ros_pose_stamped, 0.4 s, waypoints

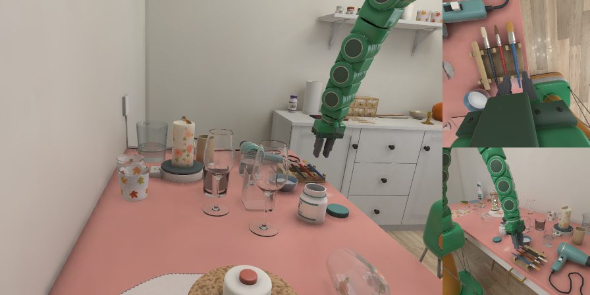R 273 -474 105, 0 -25 -97, -100 -1 1, 26. Camera 786 524 413, -15 -95 -28, -99 13 7
pose: {position: {x: 0.2731, y: -0.4740, z: 0.1045}, orientation: {x: 0.706, y: -0.697, z: 0.089, w: 0.092}}
gripper: {position: 0.0256}

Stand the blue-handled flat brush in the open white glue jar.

pose: {position: {x: 0.2714, y: -0.4831, z: 0.0540}, orientation: {x: 0.703, y: -0.700, z: 0.089, w: 0.092}}
